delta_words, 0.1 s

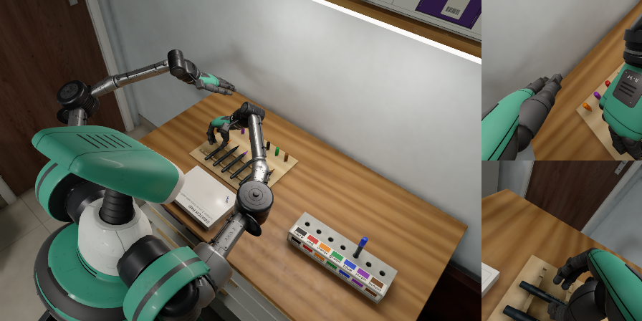R -70 909 882, -16 98 -10, -74 -5 67, 26, tips 15 26 125, 24 67 126, 6 67 126, -10 41 66, -21 39 59. L -95 807 985, -1 100 0, -80 -1 -59, 30, tips 55 -104 74, 27 -143 97, 4 -153 102, -18 -145 97, -40 -122 85. Base. Camera 970, 1 75 66, 100 -2 0

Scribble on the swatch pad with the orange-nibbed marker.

R down 1 away 1 tipaway 0 open 1t500499500i500500500r500500500l500500500 L near 1 open 1t500500500i500500500m500500500r500500500 B500500500
